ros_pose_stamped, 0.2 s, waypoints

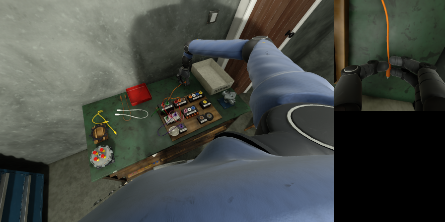R 837 -506 863, 3 1 -100, 98 20 3, 0, tips 0 -12 158, 15 9 159, -15 13 160. Base. Head -24 58. Camera 123 -36 1743, 48 -21 -85, -40 -92 0
pose: {position: {x: 0.8366, y: -0.5058, z: 0.8634}, orientation: {x: 0.631, y: 0.776, z: 0.013, w: 0.008}}
gripper: {position: 0.0005}
thumb: {thumb_x: 0.0000, thumb_y: -0.0123, thumb_z: 0.1584}
index: {index_x: 0.0152, index_y: 0.0087, index_z: 0.1591}
middle: {middle_x: -0.0152, middle_y: 0.0126, middle_z: 0.1602}
base: {forward: 0.0000, left: 0.0000, turn_left: 0.000}
head: {pan: -0.411, tilt: 1.012}

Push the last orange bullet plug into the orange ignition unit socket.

pose: {position: {x: 0.8333, y: -0.5067, z: 0.9056}, orientation: {x: 0.669, y: 0.739, z: 0.081, w: 0.030}}
gripper: {position: 0.0000}
thumb: {thumb_x: 0.0000, thumb_y: -0.0063, thumb_z: 0.1543}
index: {index_x: 0.0152, index_y: 0.0057, index_z: 0.1571}
middle: {middle_x: -0.0152, middle_y: 0.0056, middle_z: 0.1572}
